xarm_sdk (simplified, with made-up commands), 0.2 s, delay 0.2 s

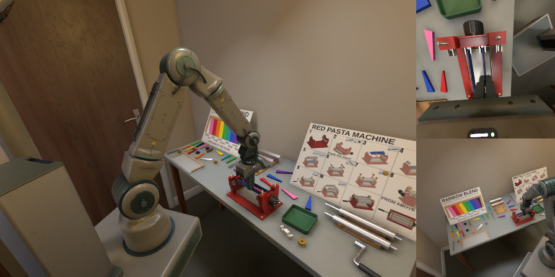R 402 -252 860, 0 0 -100, -87 50 0, 3. Base. Camera -248 -415 1371, 82 42 -38, 40 -91 -13
arm.set_servo_cartesian([401.5, -252.0, 859.9, 179.9, -0.1, -120.0])
arm.set_gripper_position(23)
base.move(0.0, 0.0, 0.0)

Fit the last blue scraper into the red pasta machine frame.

arm.set_servo_cartesian([401.5, -251.9, 858.8, 179.9, -0.1, -120.0])
arm.set_gripper_position(138)
